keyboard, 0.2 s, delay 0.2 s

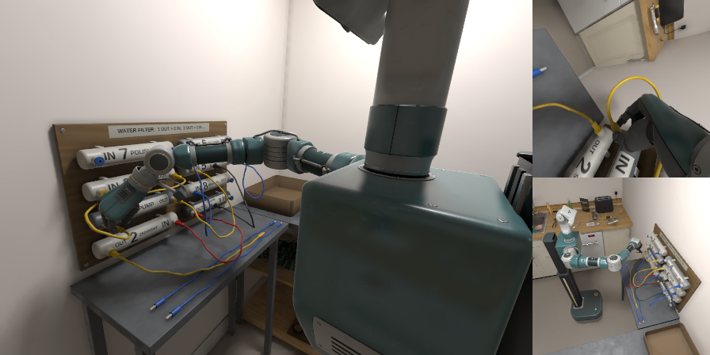R -382 319 587, -42 82 39, -46 18 -87, 2, tips 15 35 125, 17 58 127, 7 46 62, -11 43 56, -22 42 51. Base. Camera 505, 1 27 96, 100 -5 0

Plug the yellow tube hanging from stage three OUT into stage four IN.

> x2 thumb 0 1 -1 index 0 -1 0
